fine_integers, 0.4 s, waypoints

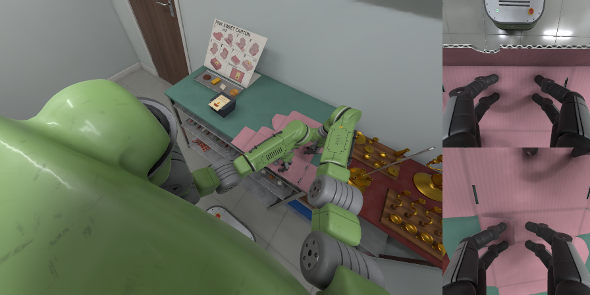R 644 -46 845, 0 13 -99, -1 99 13, 30, tips 18 -23 147, 18 23 147, -18 23 146, -18 -22 146. L 490 25 818, -3 0 -100, 0 100 0, 60, tips 19 38 146, 18 -38 146, -18 -38 147, -18 37 146. Base. Camera 83 42 1508, 38 31 -87, 64 -77 0
64382,-4558,84504,-163,31328,1994,3025,1837,-2310,14687,1842,2315,14678,-1842,2324,14642,-1842,-2229,14610,48970,2536,81812,28,-31133,42,5991,1859,3789,14625,1842,-3803,14625,-1842,-3801,14654,-1842,3740,14634,0,0,0

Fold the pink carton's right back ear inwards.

64230,-10469,89876,-93,31324,1931,2985,1837,-2294,14683,1842,2337,14687,-1842,2359,14657,-1842,-2286,14617,48731,2658,80785,3,-30971,-14,6008,1860,3793,14621,1842,-3668,14612,-1842,-4101,14784,-1842,4540,14734,32,-4,-5
